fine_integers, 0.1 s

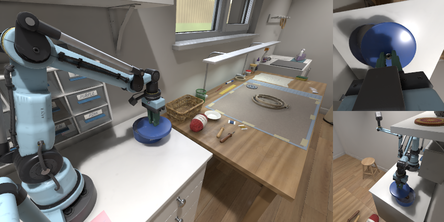R 386 48 103, 0 0 -100, 6 -100 0, 19. Camera 62 -375 489, 59 62 -53, 72 -69 0
38624,4843,10298,31379,875,-49,1946

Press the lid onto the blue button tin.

38873,9011,10098,31444,875,-44,0
